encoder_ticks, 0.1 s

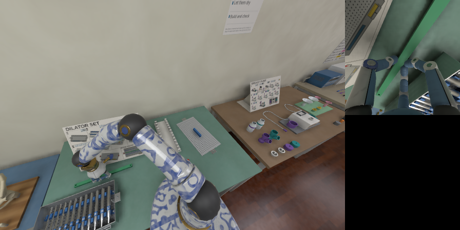R joints -28 59 38 86 -46 50 -98, 391 428 15, 4 1 -100, -100 -2 -4, 12, tips 0 -20 146, 7 9 142, -7 9 142. Torso joints 581. Base. Camera 17 123 769, 67 -25 -70, -34 -94 0
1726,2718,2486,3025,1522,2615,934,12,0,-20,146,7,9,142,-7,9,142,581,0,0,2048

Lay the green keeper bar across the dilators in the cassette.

1728,2708,2491,3027,1527,2623,931,0,0,-4,138,2,0,138,0,-1,136,581,0,0,2048
